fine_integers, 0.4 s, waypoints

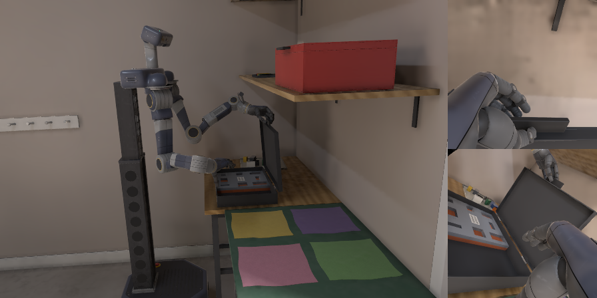R 355 -302 202, 29 44 -85, 47 70 53, 96, tips 15 -12 123, 21 106 124, 4 106 125, -13 107 122, -28 104 102. L 634 32 394, 33 -72 -61, -94 -21 -25, 20, tips 15 -29 125, 21 -64 125, 4 -64 125, -12 -65 122, -28 -67 109. Base. Camera 286 -1839 721, 5 97 -25, 100 -6 -4
35453,-30231,20219,8346,27516,7913,9600,1494,-1204,12306,2111,10566,12424,396,10634,12532,-1254,10670,12162,-2814,10437,10222,63397,3160,39417,18879,-17097,11434,1982,1503,-2929,12479,2130,-6418,12506,413,-6403,12516,-1239,-6460,12163,-2778,-6706,10949,0,0,0

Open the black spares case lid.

35445,-30178,20247,8341,27518,7901,9600,1492,-1200,12307,2112,10562,12425,393,10631,12533,-1256,10666,12164,-2815,10434,10224,67561,3349,39202,19355,-15965,10819,1866,1508,-2966,12473,2094,-6430,12484,415,-6399,12517,-1241,-6533,12166,-2769,-6692,10947,51,33,-4
